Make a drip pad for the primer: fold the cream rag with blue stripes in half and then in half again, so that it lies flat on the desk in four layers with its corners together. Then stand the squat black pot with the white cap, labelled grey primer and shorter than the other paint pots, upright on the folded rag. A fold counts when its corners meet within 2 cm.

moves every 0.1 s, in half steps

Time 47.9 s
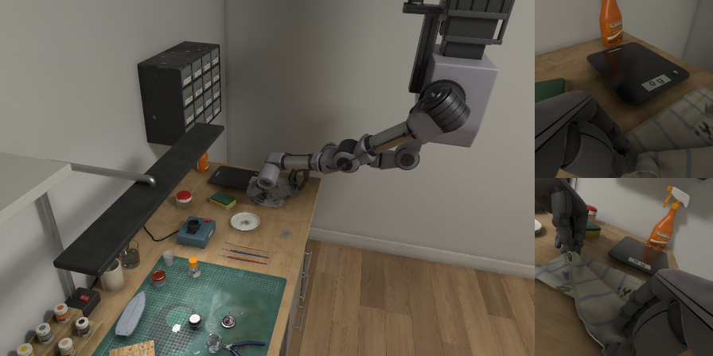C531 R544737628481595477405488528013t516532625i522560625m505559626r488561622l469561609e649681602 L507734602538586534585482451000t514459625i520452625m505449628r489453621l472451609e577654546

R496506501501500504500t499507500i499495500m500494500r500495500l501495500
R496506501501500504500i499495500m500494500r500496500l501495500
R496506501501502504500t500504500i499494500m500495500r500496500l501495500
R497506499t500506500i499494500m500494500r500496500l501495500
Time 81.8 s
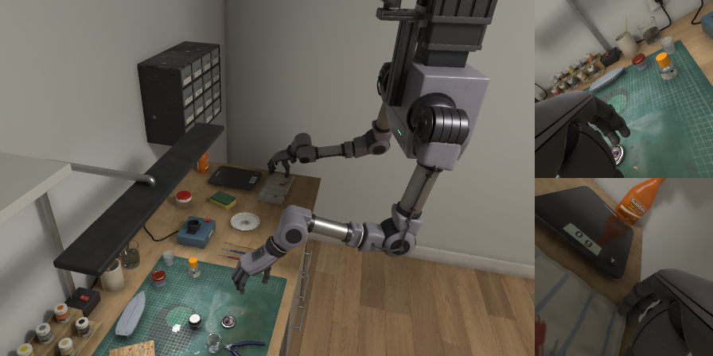C531 R525737658503599514409497542058t515510625i524582626m505583625r486583622l464583610e623675623 L499716461500600500599500514055t515489624i524418625m505418626r486418622l464417609e602682473

R503492501492500503500i500503500
R504480502485498506500t500500499i500499500m500498500r500498500
R505464507480496509500t500507500i500496500m500495500r500495500l501496500
R501456504476492511500t499511500m500495500
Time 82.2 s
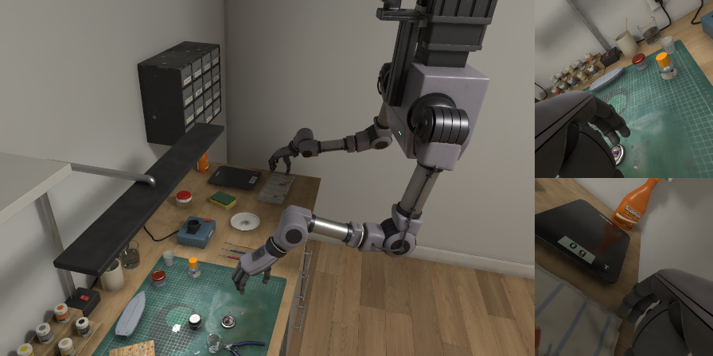C531 R525732658498600503408497540054t515512624i524581626m505580626r486580622l465581610e627672629 L499716461500600500599500514055t515489624i524418625m505418626r486418622l464417609e602682473

R502468499484482509500t500506500i500495500m500495500r500495500
R502488496493470505500t500504500i500495500m500496500r500495500l501497500
R502498492498464501500t500499500i500499500m500499500l501496500
R501500494500462500500t501512498i500494499m500497499
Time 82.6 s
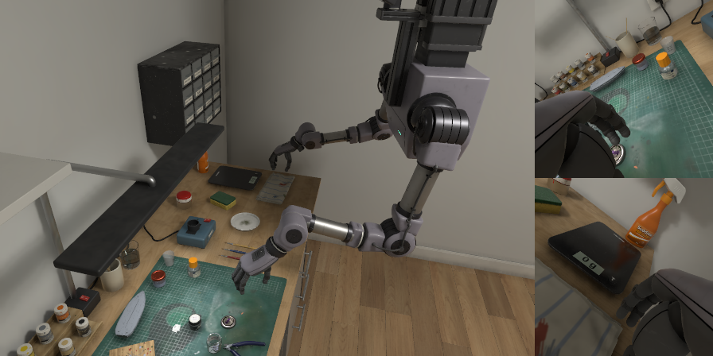C531 R525729657496600498402496520045t515516624i523577626m505576625r487575622l466577610e630665638 L499716461500600500599500514055t515489624i524418625m505418626r486418622l464417609e602682473

R501500494501462502500t500501500i500498500m500499500l500501500
R502500496501464502500t500501500i500498500m500499500l500499500
R502500496501464502500
R499498496503462501500
